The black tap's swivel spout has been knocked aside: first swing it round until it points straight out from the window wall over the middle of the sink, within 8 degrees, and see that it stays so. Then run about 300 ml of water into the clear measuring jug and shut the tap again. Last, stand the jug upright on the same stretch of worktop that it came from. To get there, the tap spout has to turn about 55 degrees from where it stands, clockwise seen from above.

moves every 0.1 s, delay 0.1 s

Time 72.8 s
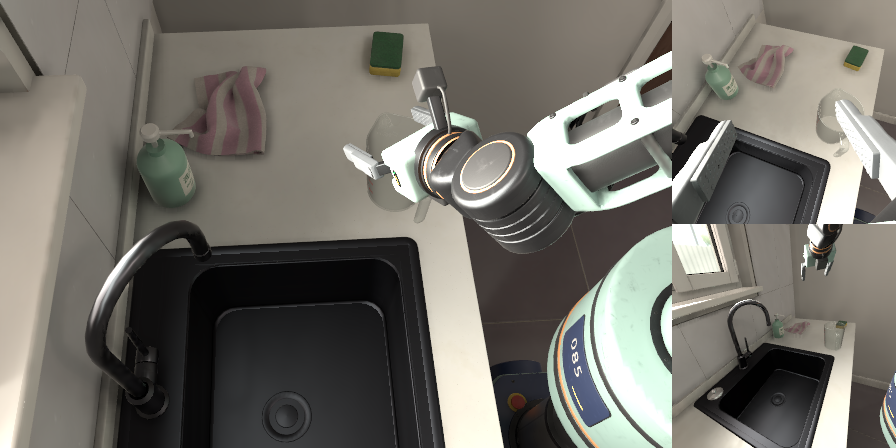C561 R516644358463561570584491553080e612548322

hold
R498500500500498500500
R494501500499495500500
R488503500499489500500
R482505499498484500500
R477506499498480500500
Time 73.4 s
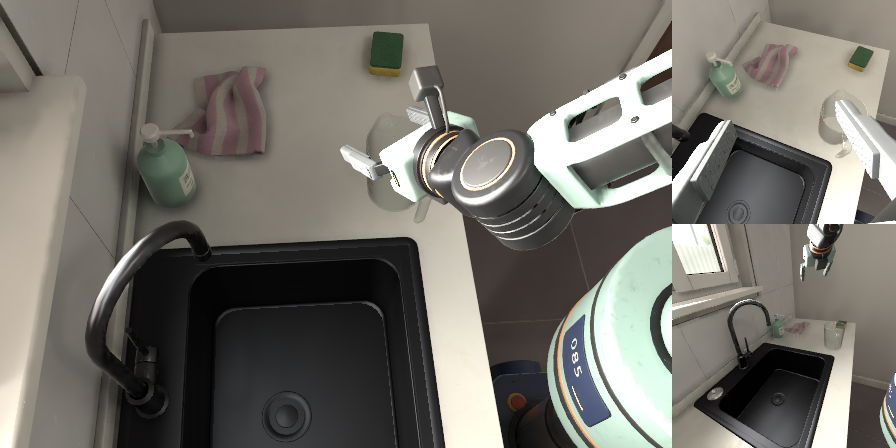C561 R515644358460562568582491557080e612548322

R474507498498477500500
R473508498498475500500
R473508497498475499500
R473508497498474499500
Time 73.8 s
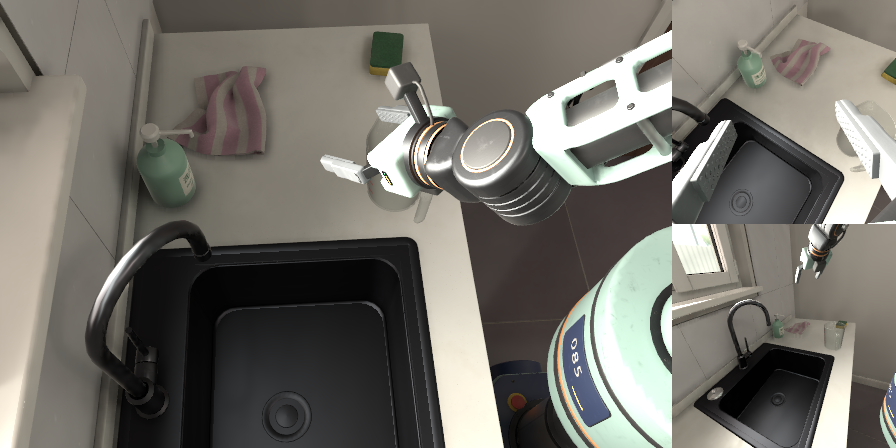C561 R507647357446563556567492574080e612548324

R473508496498474499500
R473508496497474499500
R474508496497475499500e494507533
R475508496498475498500e493509538
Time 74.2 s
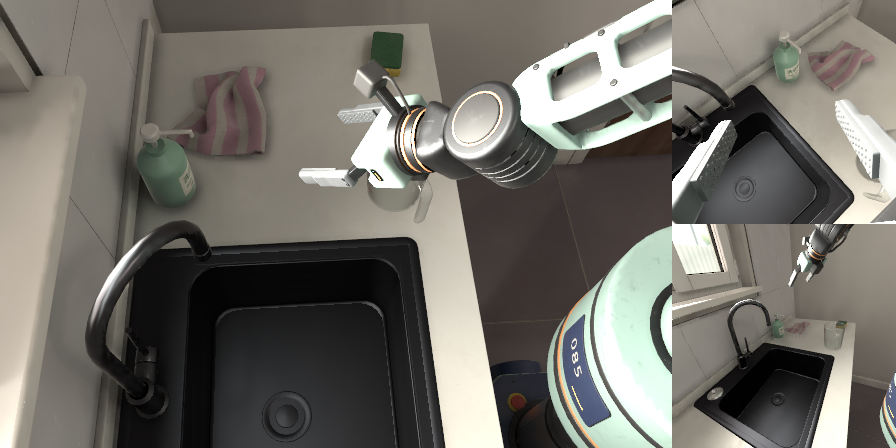C561 R498649356434565538544493589080e611549330

R475507496498475499500e493511541
R476507497498475499500e491512539
R476507497498475499497e489513535
R476508496499474498500e485512529
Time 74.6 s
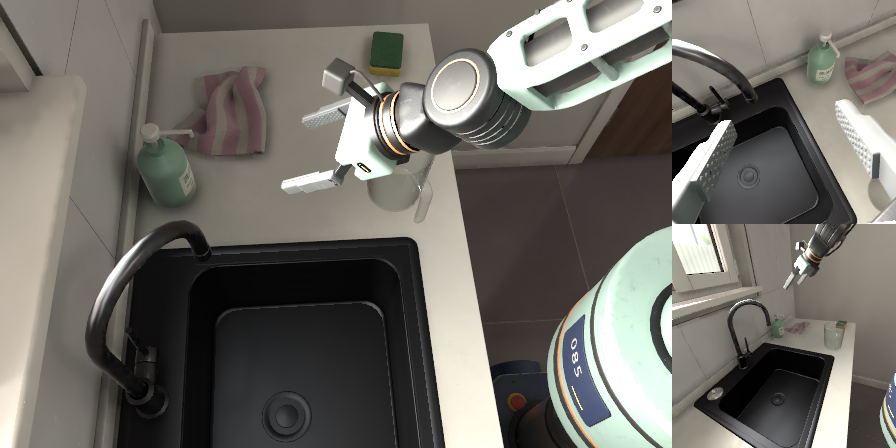C561 R491652355428567518519495598080e608552341

R476507496499474498500e481512523
R477507496499474498500e478512520
R477507496499475498500e476514519
R478508497499475498500e475515519
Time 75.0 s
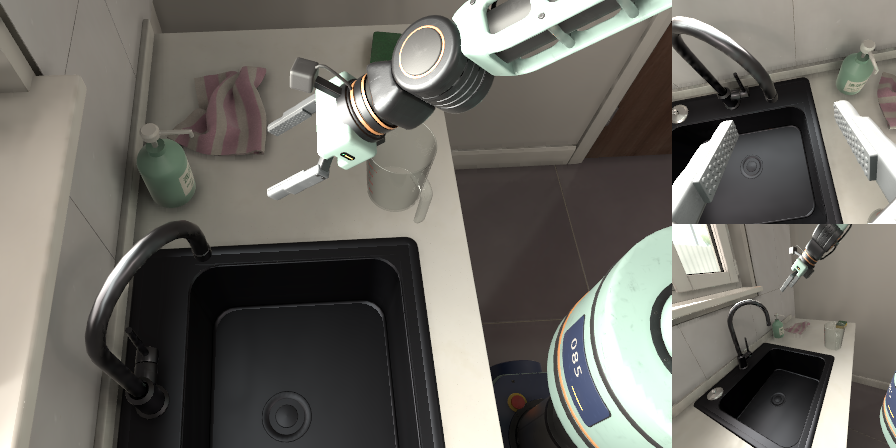C561 R483654353427569496491496600077e602556349

R479508497499475498500e474518520
R479509496499475498500e473520521
R479509496500475498500e471522522
R479510496500475497497e469524523
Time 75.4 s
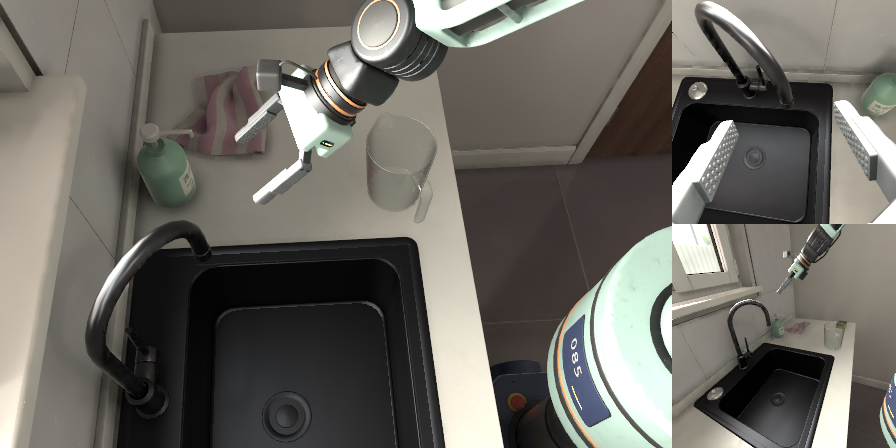C561 R475657352433570474462497592077e592563356

R479511495500475497500
R479513494500475497500
R478516493501475498497
R476519490501475498500
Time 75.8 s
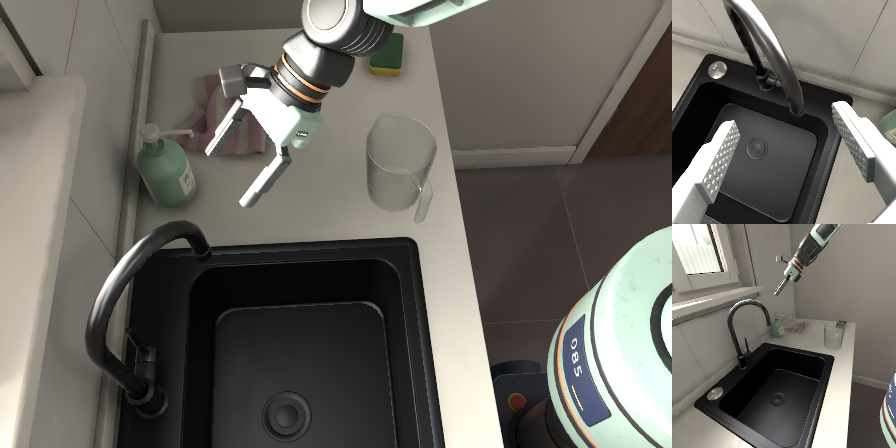C561 R469660350443572460441499581074e584569361

R474524488501475498494
R472530482501477498500
R470538476501479498496
R472541472501484499500
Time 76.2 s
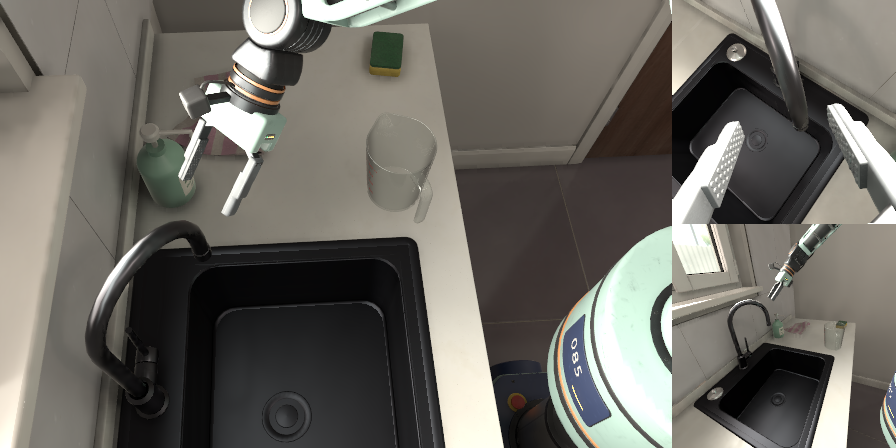C561 R462667347458573447422500562066e571581366

R476540471
R482534474
R488526479
R492517486
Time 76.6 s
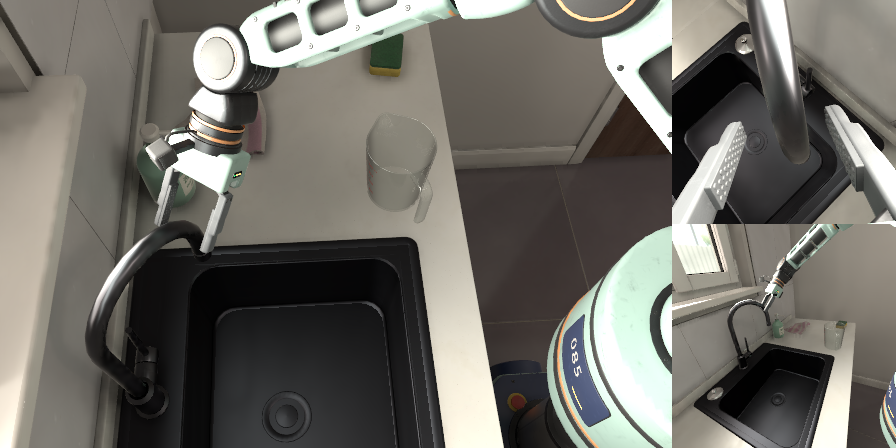C561 R454679338466574442414500550062e558592365

R496509493500500500500
R498504497
hold
hold
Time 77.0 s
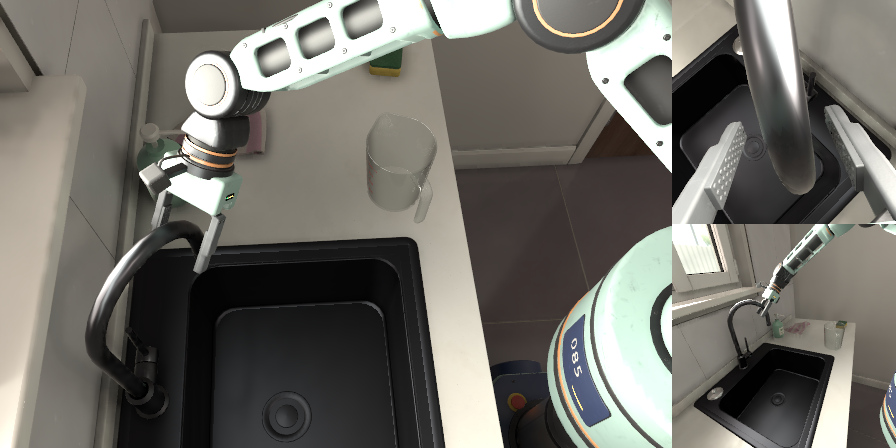C561 R452683334466574442414500550062e556595364

hold
R501499500500500500460
R501499500500500500460
R501499500500500500460
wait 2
R500500500500500500471
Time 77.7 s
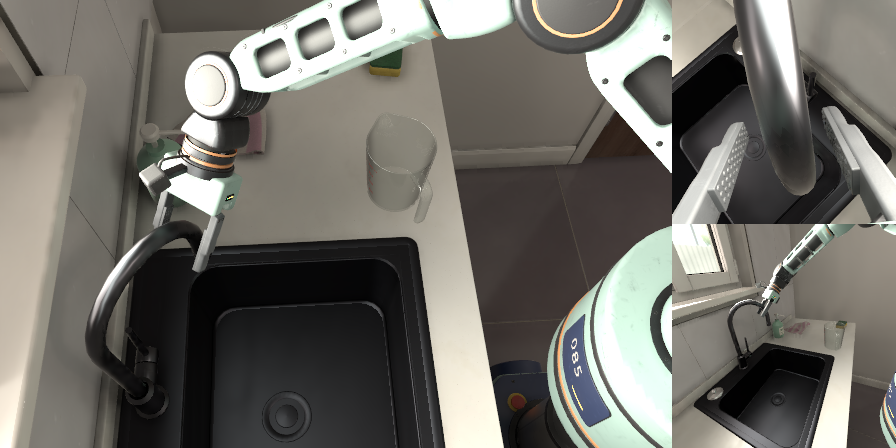C561 R452684334466574442414500550048e556595364

hold
hold
R500500500500500500495
R503499498500503500500
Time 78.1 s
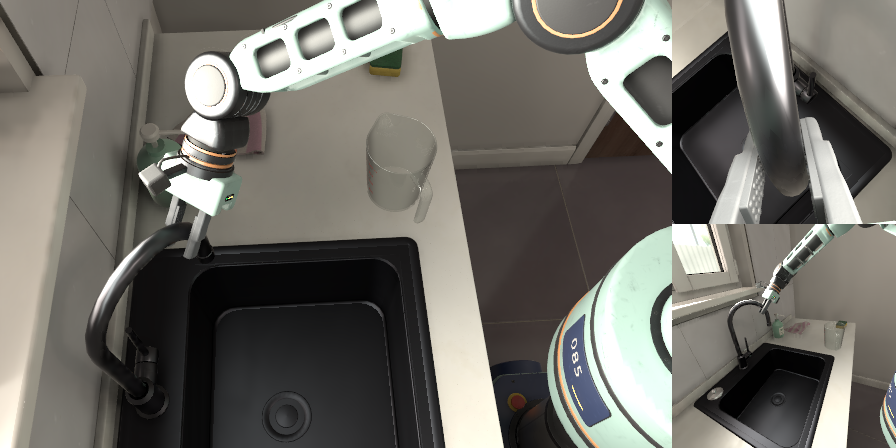C561 R452684334466574442414500550023e556595364

R508499494500507500500
R514499489500513500500
R519499483500518501500
R521499479500522501500
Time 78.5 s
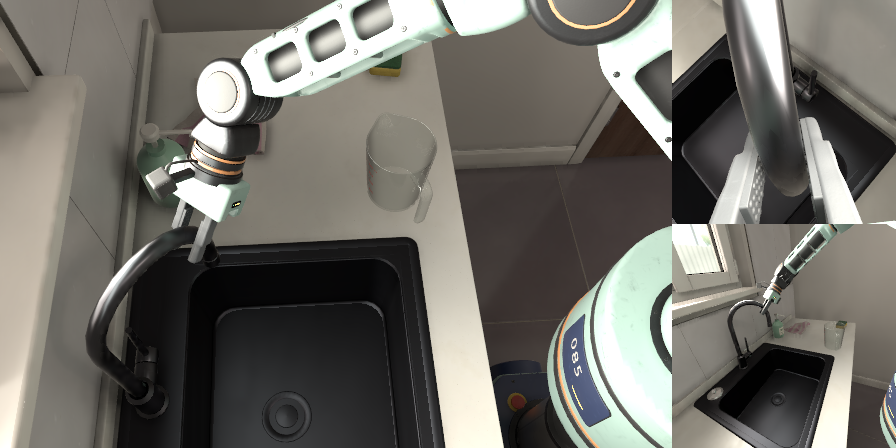C561 R454684333462574445419501558023e558592364

R522499476501523500500
R521499474501523500500
R520499473501523500500
R518499471501523500500
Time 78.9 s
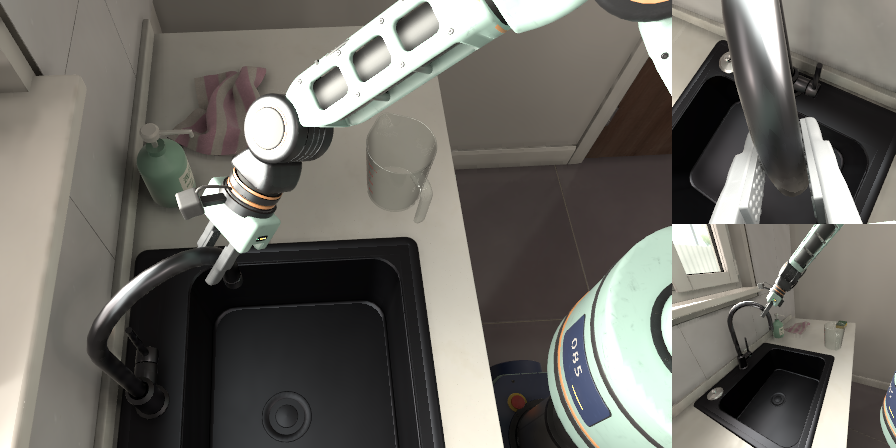C561 R461684325447574458439501579023e566580360

R517499470501524500500
R515499469501524500500
R513499468501524500500
R510499469501523500500e497486469
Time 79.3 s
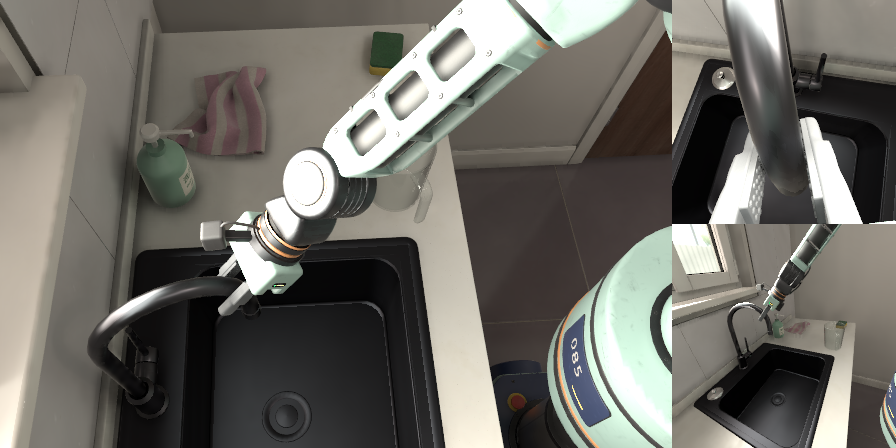C561 R466684317438574474462501593023e569575354

R508499469501522500500e494488464
R506499473501519500500
R504499478501515500500
R503499485501510500500
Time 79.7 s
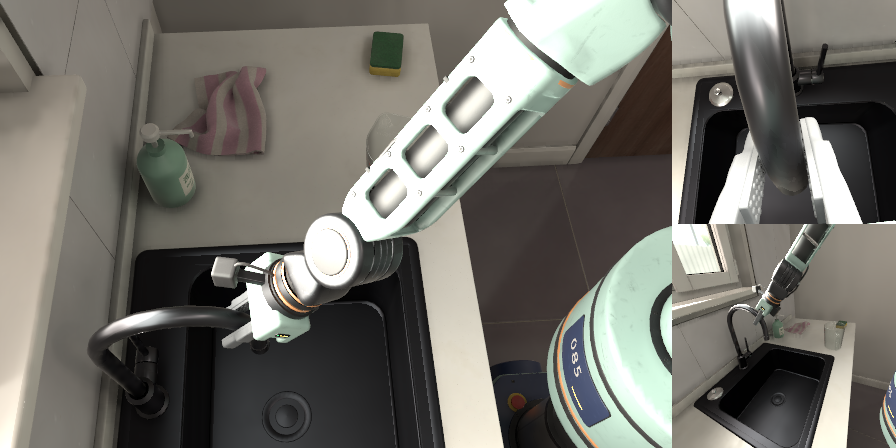C561 R468684309434574488482501598023e568572347

hold
R502499495
hold
hold
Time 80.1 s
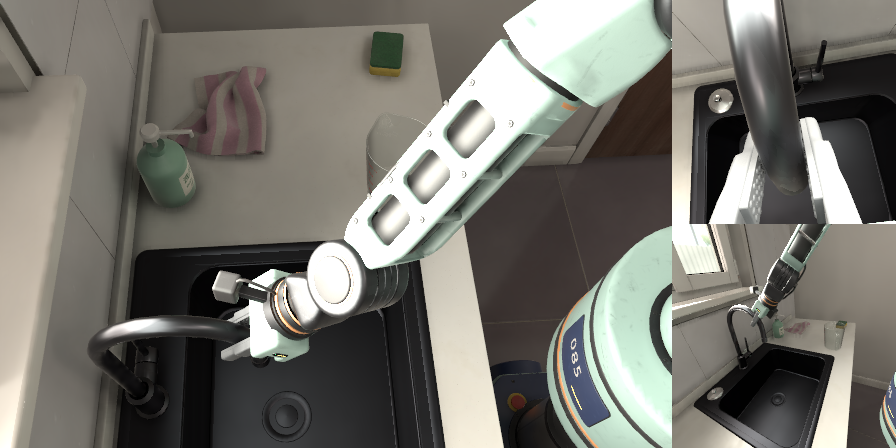C561 R468684307433574492490501599023e567571342

R501499500500500500500
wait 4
R501499500500500500527
hold
hold
hold
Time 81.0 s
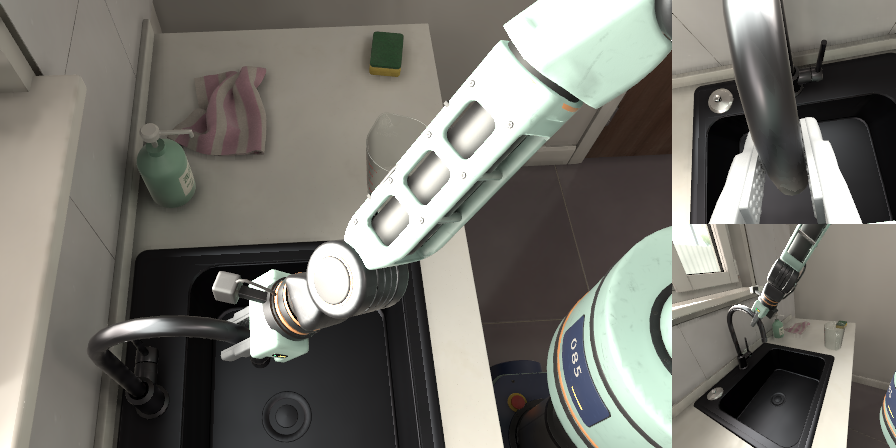C561 R468684307433574493490501599025e567571342

hold
hold
R503496500500499500500
R510489499501499500500
R520479500501499500504
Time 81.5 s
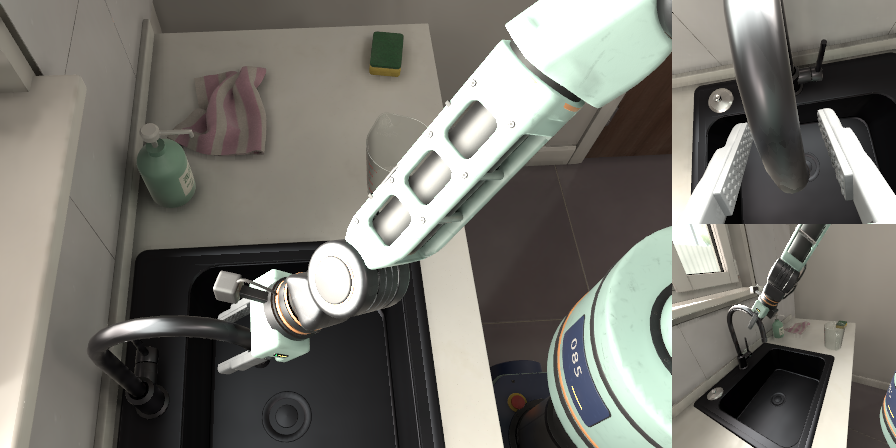C561 R469683307433574493490501599050e567571342

R532468503501500500500
R542465511500504500506
R549471525500510499500
R551485536500516499500
